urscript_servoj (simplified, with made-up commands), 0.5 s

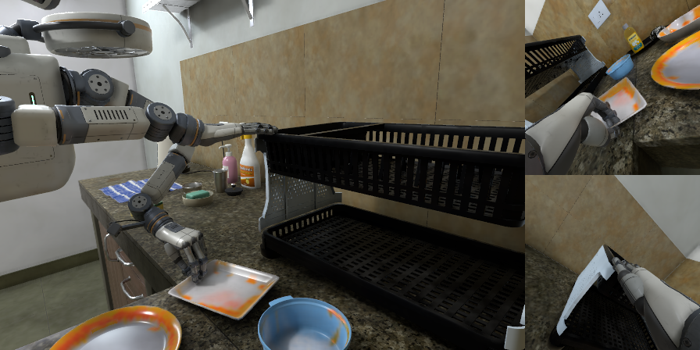R joints 77 -22 -93 65 -141 23 -137, 368 383 271, 16 51 -84, 25 80 54, 29, tips 55 104 74, 27 143 97, 5 153 102, -18 145 97, -40 123 85. L joints 17 64 -90 117 -44 -72 121, 323 239 19, 38 7 -92, -90 -19 -38, 2, tips 15 -42 124, 24 -59 125, 6 -60 125, -10 -40 63, -21 -40 57. Torso joints 821. Camera 904 -139 414, -66 72 -23, 74 67 -5
right: servoj([1.3427, -0.3891, -1.6211, 1.1328, -2.4649, 0.3965, -2.3976])
right: rq_move(177)
right: set_thumb([0.055, 0.104, 0.074])
right: set_index([0.027, 0.143, 0.097])
right: set_middle([0.005, 0.153, 0.102])
right: set_ring([-0.018, 0.145, 0.097])
right: set_little([-0.040, 0.123, 0.085])
left: servoj([0.2957, 1.1131, -1.5623, 2.0448, -0.7620, -1.2583, 2.1080])
left: rq_move(249)
left: set_thumb([0.015, -0.042, 0.124])
left: set_index([0.024, -0.059, 0.125])
left: set_middle([0.006, -0.060, 0.125])
left: set_ring([-0.010, -0.040, 0.063])
left: set_little([-0.021, -0.040, 0.057])
set_torso([0.821])

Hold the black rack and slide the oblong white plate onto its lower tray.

right: servoj([1.3403, -0.3914, -1.6277, 1.1282, -2.4626, 0.3972, -2.3992])
right: rq_move(174)
right: set_thumb([0.056, 0.104, 0.074])
right: set_index([0.027, 0.146, 0.092])
right: set_ring([-0.017, 0.144, 0.097])
left: servoj([0.2114, 1.0602, -1.5787, 1.9784, -1.0368, -1.4241, 2.2105])
left: rq_move(255)
left: set_thumb([0.017, -0.059, 0.117])
left: set_index([0.023, -0.050, 0.122])
left: set_middle([0.005, -0.052, 0.122])
left: set_ring([-0.010, -0.041, 0.061])
left: set_little([-0.021, -0.039, 0.056])
